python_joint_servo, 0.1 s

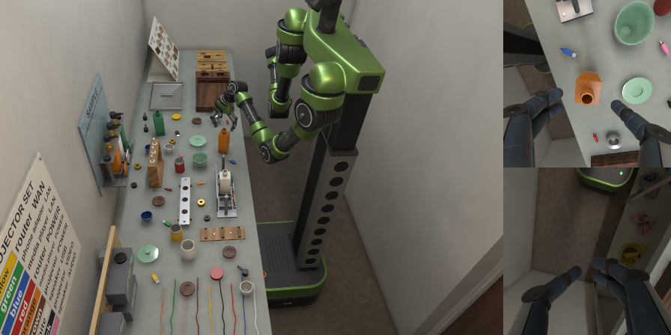R joints 92 9 112 -37 -100 -126, -1 -656 147, 0 0 -100, 94 34 0, 15, tips 0 -16 146, 12 15 147, -12 15 147. L joints -65 25 92 -25 -89 -141, 354 -267 166, -5 2 -100, 94 -35 -5, 69, tips 0 44 145, 12 -43 146, -12 -42 146. Torso joints 705. Base. Camera 465 1187 1288, -13 -71 -69, -99 12 7
right.servo_j([1.611, 0.152, 1.947, -0.644, -1.746, -2.192])
right.gripper.move(0.015)
right.move_thumb(0.000, -0.016, 0.146)
right.move_index(0.012, 0.015, 0.147)
right.move_middle(-0.012, 0.015, 0.147)
left.servo_j([-1.133, 0.430, 1.611, -0.438, -1.549, -2.464])
left.gripper.move(0.069)
left.move_thumb(0.000, 0.044, 0.145)
left.move_index(0.012, -0.043, 0.146)
left.move_middle(-0.012, -0.042, 0.146)
torso.move(0.705)
base.move(0.000, 0.000, 0.000)

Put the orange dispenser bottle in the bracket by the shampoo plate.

right.move_thumb(0.000, -0.017, 0.146)
right.move_index(0.012, 0.015, 0.146)
right.move_middle(-0.012, 0.016, 0.146)
left.servo_j([-1.131, 0.411, 1.580, -0.433, -1.502, -2.453])
left.move_middle(-0.012, -0.043, 0.146)
